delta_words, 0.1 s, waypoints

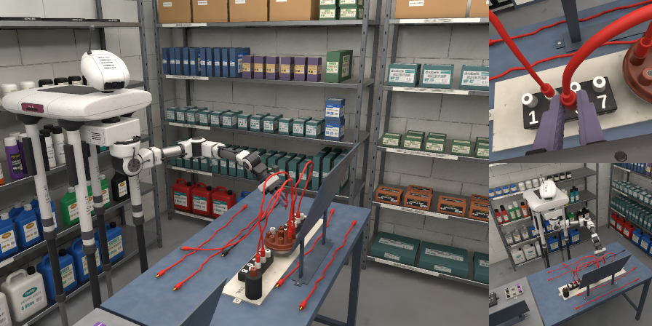R 163 695 1574, 61 72 -34, -49 1 -87, 15. Base. Camera 835, 0 31 95, 100 1 0

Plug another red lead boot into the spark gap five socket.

R right 32 down 26 near 20 tipnear 1 ccw 1 tipright 1 close 15 B500500500
